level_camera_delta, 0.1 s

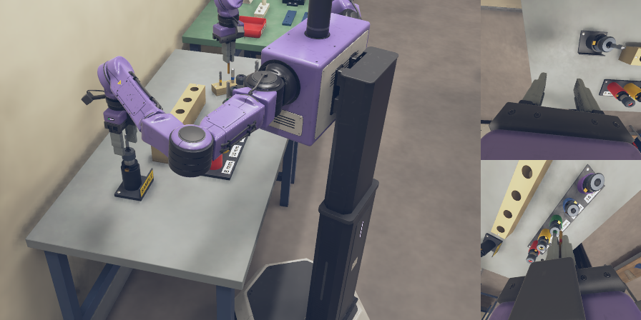R -28 833 1700, 0 100 1, 81 0 59, 7. L -297 853 1212, -1 100 0, 36 0 93, 55. Base. Camera 1125, 1 60 80, 100 -1 0

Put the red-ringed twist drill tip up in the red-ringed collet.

R489488439500492500493 L500500500 B500500500
